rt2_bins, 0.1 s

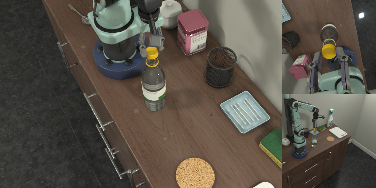R 199 11 1053, 0 0 -100, -8 -100 0, 30. Camera 691 -229 1714, -50 20 -84, 47 88 -7

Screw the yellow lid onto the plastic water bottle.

0 128 128 126 128 128 128 255
